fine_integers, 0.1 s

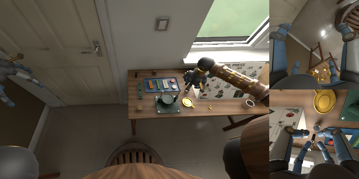R 599 -468 116, 18 -18 -97, 71 70 0, 46, tips 0 -36 176, 30 0 176, 0 30 176, -30 0 176. L 500 609 316, 0 0 -100, 0 -100 0, 195, tips 0 110 179, 110 0 179, 0 -110 179, -110 0 179. Base. Camera 104 -3 854, 54 -3 -84, -5 -100 0
59854,-46816,11551,11217,26729,-1402,4643,0,-3582,17648,3017,3,17563,-1,3021,17560,-3023,2,17563,49988,60852,31594,31403,5,-36,19540,0,10977,17882,10985,0,17878,-1,-10984,17878,-10983,-1,17878,0,0,0

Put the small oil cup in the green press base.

59867,-46823,10480,11194,26708,-1408,6179,0,-4149,17904,4075,3,17929,-1,4081,17927,-4082,2,17929,49964,60873,31578,31407,5,-20,19540,0,10976,17882,10985,0,17878,-1,-10985,17878,-10983,-1,17879,3,-17,1
